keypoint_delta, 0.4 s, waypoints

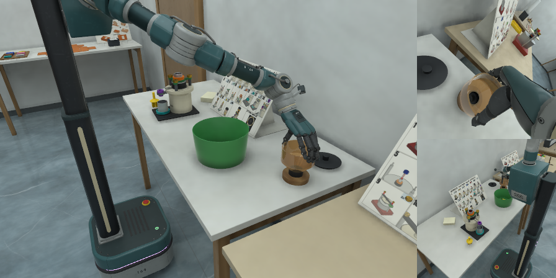R 284 483 785, -1 100 -1, 59 0 -81, 96, tips 15 -17 121, 21 109 123, 4 104 125, -12 101 122, -28 98 106. Base. Camera 1333, -2 48 88, 100 4 0

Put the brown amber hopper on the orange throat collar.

R499480501502499495498500504t500522505i499486505m500493501r500497500l500501499 B500500500
